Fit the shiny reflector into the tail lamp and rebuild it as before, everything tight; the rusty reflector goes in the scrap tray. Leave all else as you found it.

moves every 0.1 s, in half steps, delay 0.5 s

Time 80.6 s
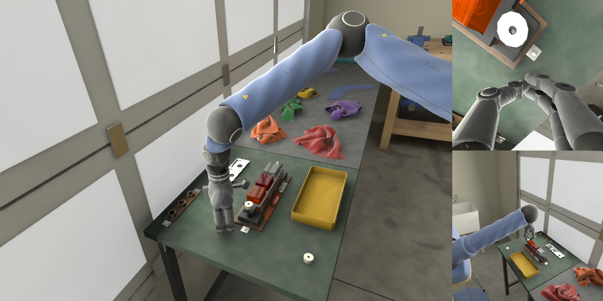C530 R484658408500600498511498401000t500492675i515504677m485504677e579535453

R502480499500498500500t500496500i500505500m500504500
R506458499500494500500t500487501i500515501m500514501
R518430504500478500500t500482501i500519501m500519501e526454493
R530412509502458499500t500485500i500517500m500517500
R542416513502440499500t500492500m500510500
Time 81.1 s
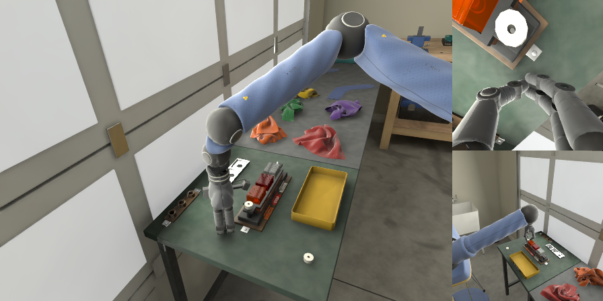C530 R484659408500600498512498401000t500491676i515505678m485505677e578535453

R550436516502430499500m500505500
R554460518502424499500e549450502
R553474516501426497500e545458502
R544486512501436497500e536470503
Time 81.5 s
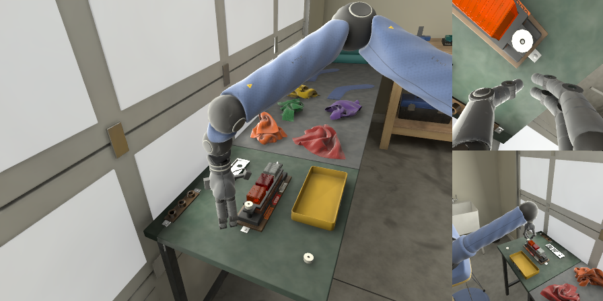C530 R487648409500600498523498403020t500477677i515520678m485519678e582529452

R534496511502450499500e525484504
R521504504500470500500e512496505
R509506500500488500500
hold
